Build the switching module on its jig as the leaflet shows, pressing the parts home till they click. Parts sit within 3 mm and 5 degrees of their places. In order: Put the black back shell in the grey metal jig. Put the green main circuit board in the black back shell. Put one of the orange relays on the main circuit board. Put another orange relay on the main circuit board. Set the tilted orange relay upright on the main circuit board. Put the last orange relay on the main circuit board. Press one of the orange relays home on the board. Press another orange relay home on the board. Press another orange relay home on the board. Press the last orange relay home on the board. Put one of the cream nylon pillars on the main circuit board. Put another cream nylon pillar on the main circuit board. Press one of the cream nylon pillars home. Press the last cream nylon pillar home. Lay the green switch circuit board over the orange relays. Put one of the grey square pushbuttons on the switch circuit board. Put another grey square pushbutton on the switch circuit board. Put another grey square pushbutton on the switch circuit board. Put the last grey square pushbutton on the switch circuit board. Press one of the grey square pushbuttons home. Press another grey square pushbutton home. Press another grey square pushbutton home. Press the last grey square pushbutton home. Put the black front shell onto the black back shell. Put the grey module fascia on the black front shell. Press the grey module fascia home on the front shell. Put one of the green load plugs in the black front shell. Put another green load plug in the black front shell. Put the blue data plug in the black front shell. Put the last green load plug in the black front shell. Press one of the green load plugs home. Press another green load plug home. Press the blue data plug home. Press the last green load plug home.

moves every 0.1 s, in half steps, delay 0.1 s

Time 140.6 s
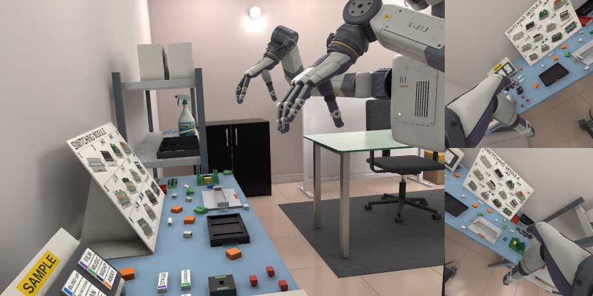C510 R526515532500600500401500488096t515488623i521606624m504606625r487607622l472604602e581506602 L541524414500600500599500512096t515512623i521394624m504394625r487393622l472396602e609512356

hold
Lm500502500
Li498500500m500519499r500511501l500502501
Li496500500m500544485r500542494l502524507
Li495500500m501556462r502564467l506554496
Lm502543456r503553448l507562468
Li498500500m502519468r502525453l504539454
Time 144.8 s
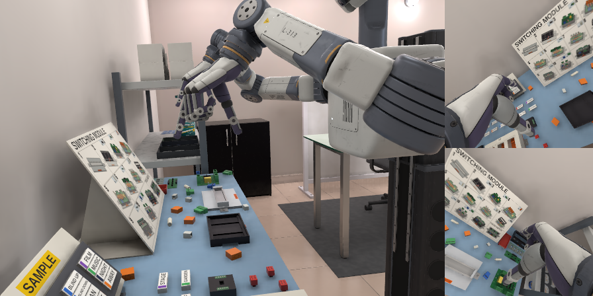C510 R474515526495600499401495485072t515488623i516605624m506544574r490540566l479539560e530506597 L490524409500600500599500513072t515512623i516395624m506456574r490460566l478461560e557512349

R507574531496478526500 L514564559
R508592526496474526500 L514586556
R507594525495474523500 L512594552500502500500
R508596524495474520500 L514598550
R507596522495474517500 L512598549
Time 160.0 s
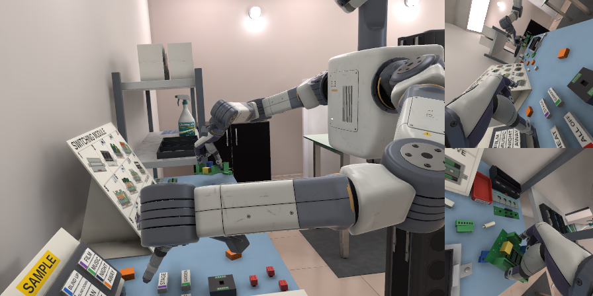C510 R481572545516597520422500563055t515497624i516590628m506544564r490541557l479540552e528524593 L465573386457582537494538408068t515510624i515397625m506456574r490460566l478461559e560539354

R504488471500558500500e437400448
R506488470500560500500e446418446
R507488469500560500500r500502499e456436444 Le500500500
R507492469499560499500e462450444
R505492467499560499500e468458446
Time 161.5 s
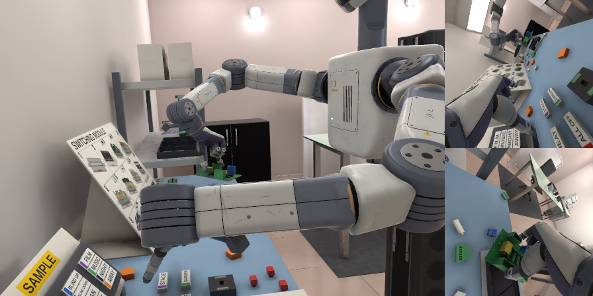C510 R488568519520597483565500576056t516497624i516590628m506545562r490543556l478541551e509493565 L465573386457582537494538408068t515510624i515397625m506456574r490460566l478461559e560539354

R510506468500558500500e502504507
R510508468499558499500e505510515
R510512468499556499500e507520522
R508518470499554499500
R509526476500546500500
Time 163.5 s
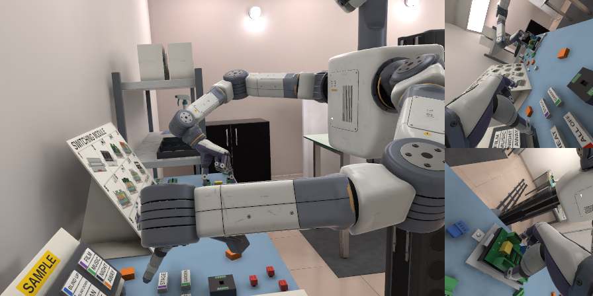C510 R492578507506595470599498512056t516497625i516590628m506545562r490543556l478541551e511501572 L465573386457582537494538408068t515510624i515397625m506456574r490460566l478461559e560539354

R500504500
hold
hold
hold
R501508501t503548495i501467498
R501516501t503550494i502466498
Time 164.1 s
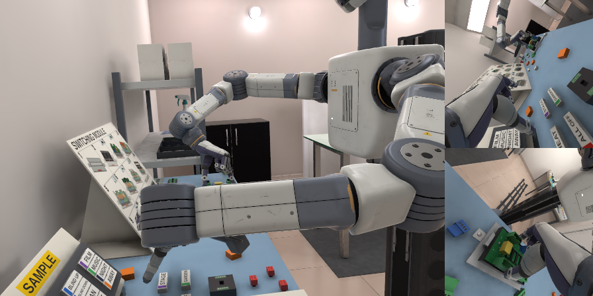C510 R492579507506595470599498512056t516497624i515590628m506545562r490543556l478541551e511502571 L465573386457582537494538408068t515510624i515397625m506456574r490460566l478461559e560539354

R500520500i502466498
R500524500t503549495i502465498
R500528500
R501532499t502548495i503462497
R501534499
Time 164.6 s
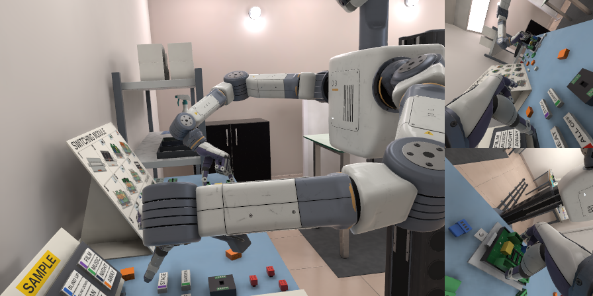C510 R492580507505595470599498512056t514497624i513591627m506545562r490543556l478541551e511503571 L465573386457582537493538408068t515510624i515397625m506456574r490460566l478461559e560539354

R500536497
hold
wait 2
R500524497
R501514499
R501504499
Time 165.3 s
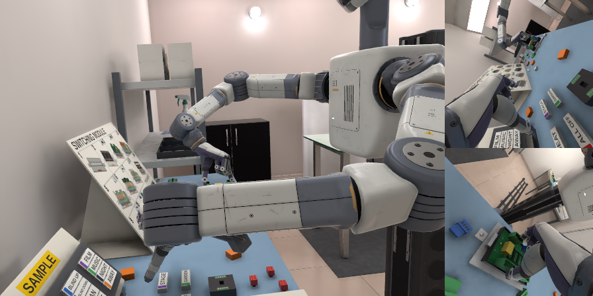C510 R492580507505595470599498512056t513497624i513591627m506545562r490543556l478541551e511503572 L465573386457582537493538408068t515510624i515397625m506456574r490460566l478461559e560539354

R501496499
R501496499
hold
hold
R501496501
hold
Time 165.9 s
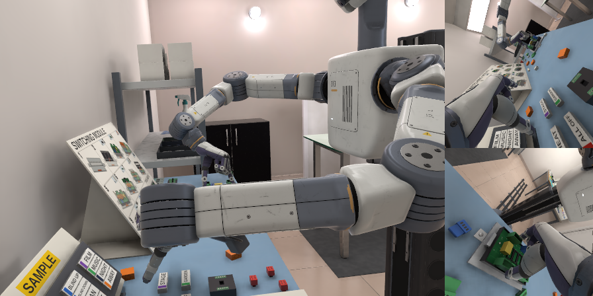C510 R491579507506595471599497512055t514497624i514591627m506545562r490543556l478541551e511503572 L465573386457582537494538408068t515510624i515397625m506456574r490460566l478461559e560539354

hold
R500498500t501536499i502471500 Lt500493501i500505501
R500500500t500512501i500491501 Lt500487501i500512501
Rt500499500i500501500 Lt500488500i500513500
Rt500497500i500504499 Lt500490500i500511500
R500494500t500498500 Lt500491500i500511500
R500490500 Lt500488500i500512500
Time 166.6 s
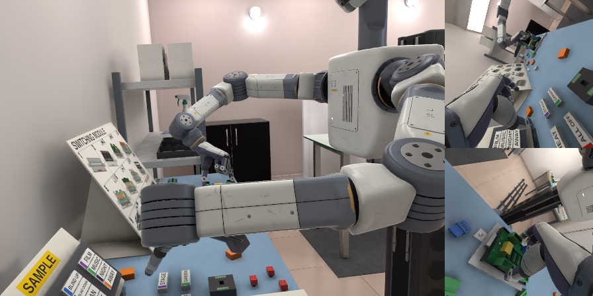C510 R492579507506595470599497512060t514493624i514592627m506545562r490543556l478541551e511503572 L465573386457582537494538408044t515494625i515414626m506456574r490460566l478461559e560539354

R500484500 Lt500490500i500511500
R499478501500502500500i500504499 L501498501500502500500t500491500i500511500
R495460509501510499500 L516482509497510506500t500491500i500505500
R491446519506522497500t500497500i500507499m500499504r500499502l500499502e515466519 L533466517496522513500t500501500i500501500
R486448530508536494500i500509498m500498507r500498506l500499503 L552470526494534519500t500493498i500510498m500500499r500500499l501500499
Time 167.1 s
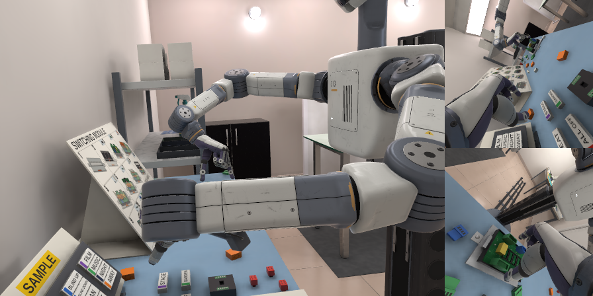C510 R490571509504596472600497504061t514492624i514592627m506545563r490543556l478541551e513498575 L468569388456581539485536408024t515480625i515427626m506456574r490460566l478461559e562538352

R481460539511550494500t501497500i501510498m500498508r500499504l501497504 L564486534493542523500t500497500i500502500m500500501r500500501l501500500
R475474548512558492500i501507498m500500506r500497504l501499505 L568502538491548524500t500486497i501512497m500500499r500500499l500500499
R473480551514560494500m500501505r500498504 L573510539490550526500t500500501i500497501m500500501r500500501l500500501
R473484548514558494500i500503499 L573518539490550526500
R474488547514560494500l500500502 L573526539491550527500t500505501
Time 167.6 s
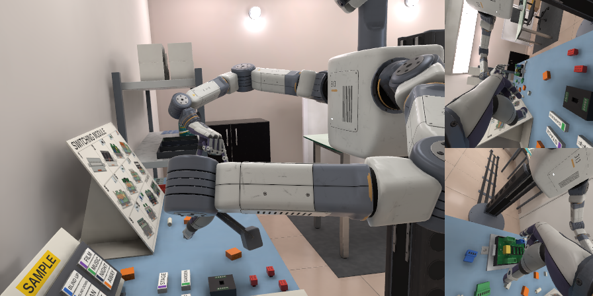C510 R484563521498598482590494456067t515490624i515600625m506544573r490539564l479539558e521494585 L486569398457575550442520421017t515475624i516431625m506456574r490460566l479461559e569538349

R473492548512560492500m500500501r500500502 L570534539491550527500
R473498548512560492500i500503499 L565542535491546524500
R474504547514558494500l500500501 L551550527492536517500
R475510545514556494500r500501501 L538554521495526512500
R479522538511548494500 L519536512497514506500
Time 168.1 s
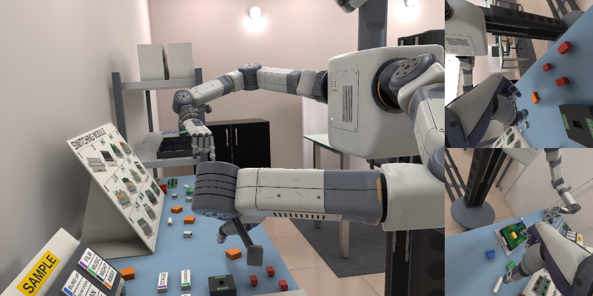C510 R477563533499600496554497416068t515490623i515602625m506544574r490540566l478539559e528494593 L501580407463571560416501446020t515477624i516429626m506456574r490460566l479461560e573541348

R483532531508536497500e511518515
R490524518504520498500
R495510506 L499500499500500500500
hold
R501500499501500501500
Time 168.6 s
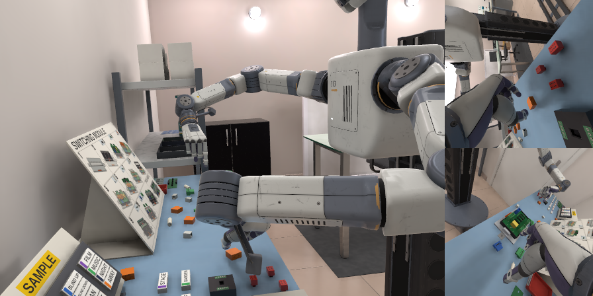C510 R474568538500600499538499408068t515490623i515602625m506544574r490540566l478539560e529496595 L501582407463571560415500448020t515477624i516429626m506456574r490460566l479461560e573541348

hold
hold
L499510501
L499520501501500501500
L500526503
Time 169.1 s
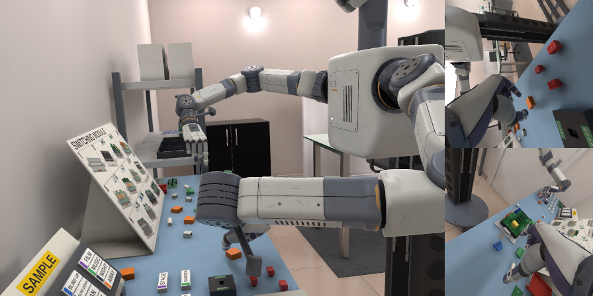C510 R475568538500600500538500408068t515490623i515602625m506544574r490540566l478539560e530496595 L501583407463571560415500448020t515477624i516429626m506456574r490460566l479461560e573541349

L501524501
L500522500
L499518499
L500512500
hold
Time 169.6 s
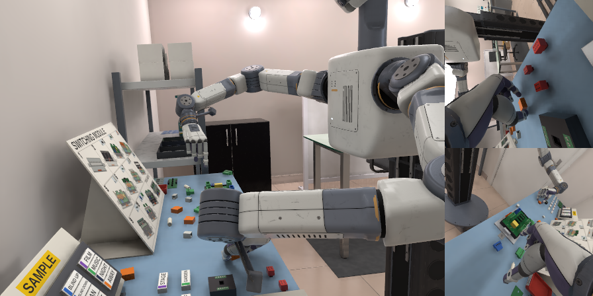C510 R474568538500600500538500408068t515490623i515602625m506544574r490540566l478539560e530496595 L501589408463570561415500448020t515477624i516429626m506456574r490460566l479461560e573544350

hold
hold
Lt500495500i500506500
hold
Lt500495500i500506500
Lt500496500i500507500
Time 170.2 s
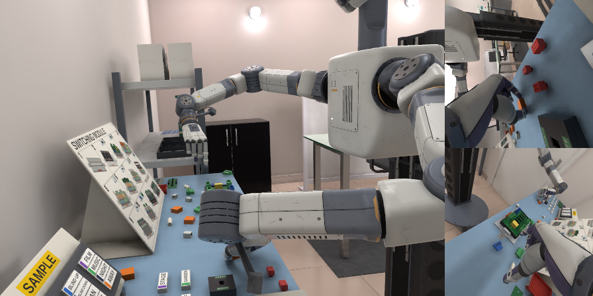C510 R474568538500600500538500408068t515490623i515602625m506544574r490540566l478539560e530496595 L501589408463570561415500448013t515473624i516434626m506456574r490460566l479461560e574544350

Lt500496500i500507500
Lt500496499i500506498r500500499
Lt501489497i502511496m500500497r500500497l500500498
Lt502483495i503516494l501500497
L500486503501498499500t502482494m500500497r500500497
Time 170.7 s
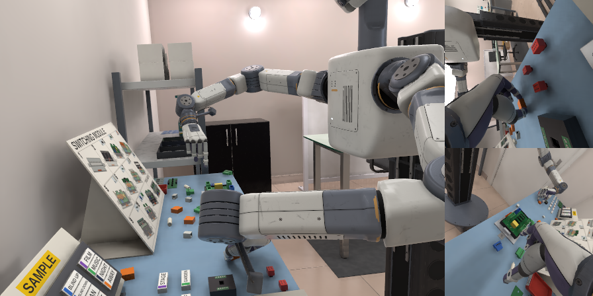C510 R474568538500600500538500408068t515490623i515602625m506544574r490540566l478539560e530496595 L501589408463570561415500448011t515472624i516437625m506456572r490460564l479461558e574544350

L499462507504496498500t501481494i502517494m500500497r500500497l501499497
L498446520510486498500t501482495m500500497r500500497
L498444538521472495500m500500497r500500497l501500498
L498450552529464489500m500500497r500500497l500500498
L500456559535458483500
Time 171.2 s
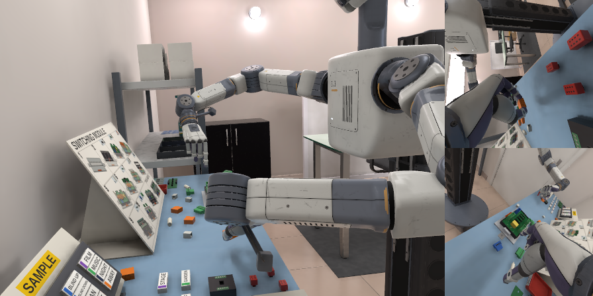C510 R474568538500600500538500408068t515490623i515602625m506544574r490540566l478539560e530496595 L500577415455564562425511435010t515472624i515437625m506456568r490460560l479460555e578542348

L499464561537458480500m500500497r500499497l500500498
L497472560537460477500
L496478558535462473500m500500497l500499498
L496480558535464467500
L497482557534466466500m500499498r499499499
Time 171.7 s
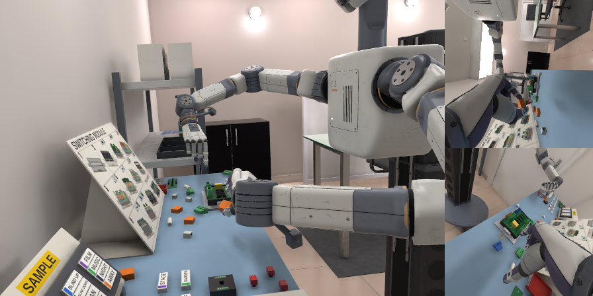C510 R474568538500600500538500408068t515490623i515602625m506544574r490540566l478539560e530496595 L499570429446556563455544423010t515472624i515437625m507456565r490459557l479460552e584545347

L496482555535468464500
L497484554534470463500m500499499r500499499l500499499
L495486553531470460500
L495486553530472457500
L495486553530474457500
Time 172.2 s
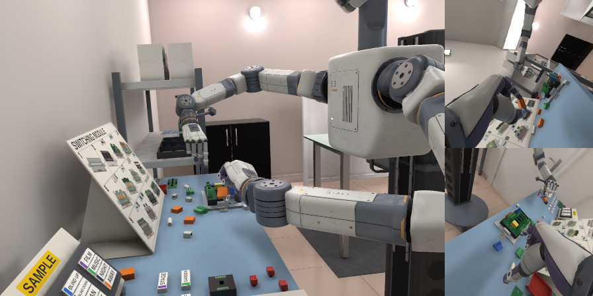C510 R474568538500600500538500408068t515490623i515602625m506544574r490540566l478539560e530496595 L498565443447555565497575433011t515472624i515437625m507455563r490458556l478458551e587551350

L495490553528474455500
L494490551526474453500
L494490551526476453500
L493492550523476454500
L491494551522476452500
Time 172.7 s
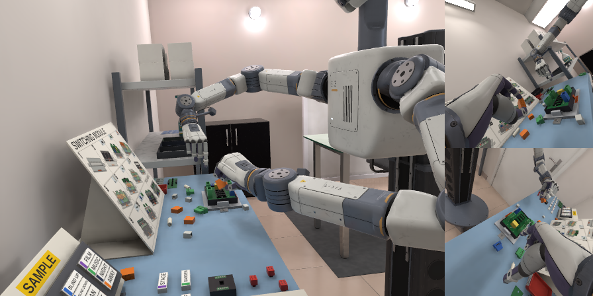C510 R474568538500600500538500408068t515490623i515602625m506544574r490540566l478539560e530496595 L496563458457559569546579461011t515472624i515437625m507455563r490458556l478458551e580553353

L493494553520476451500
L494496551519478450500
L494498551516478447500
L493500553513478447500
L493502553510478447500e431504546
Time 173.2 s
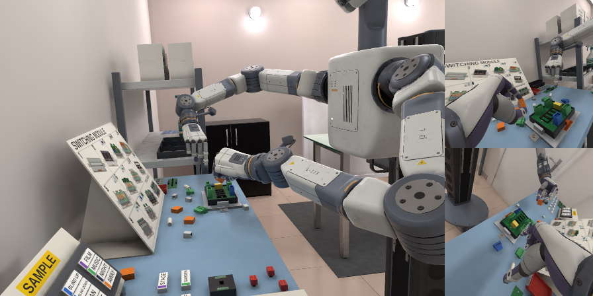C510 R474568537500600500538500408068t515490623i515602625m506544574r490540566l478539560e530496595 L495562472471563572584553487011t515472624i515437625m507455563r490458556l478458551e564553360

L491508554507476447500e431506556
L493510556506476446500e430508566
L493520556502476448500
L493532553499478450500
L494546543497482462500
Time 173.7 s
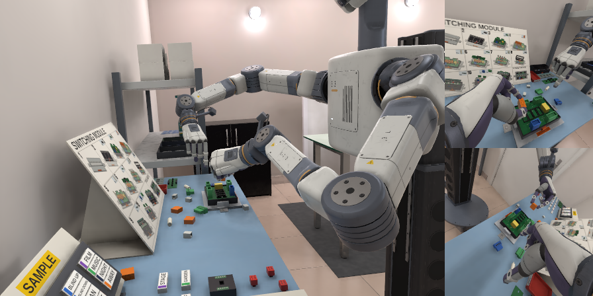C510 R474568538500600500538500408068t515490623i515602625m506544574r490540566l478539560e530496595 L493567487488569571599509508011t515472624i515437625m507455563r490458556l478458551e547556376

L495560523498490479500
L500552506e509518508
L501526499
hold
hold
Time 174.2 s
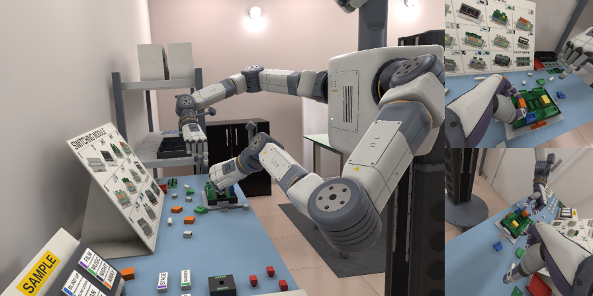C510 R474568537500600500538500408068t515490623i515602625m506544574r490540566l478539560e530496595 L493576489491571570599500512011t515472624i515437625m507455563r490458556l478458551e546559381

R499500501
L499502499499500501500
L497504497499502507500
L499506499499504507500
L499506499
